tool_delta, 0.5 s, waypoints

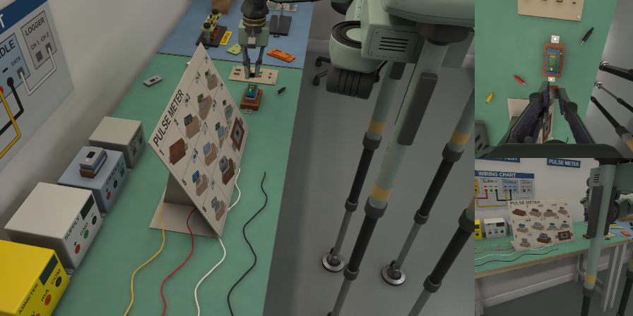R 50 647 1087, 0 100 -1, 99 0 -11, 15. Base. Camera 1550, 1 68 73, 100 -1 0

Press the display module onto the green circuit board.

R550494556501501511485 B500500500
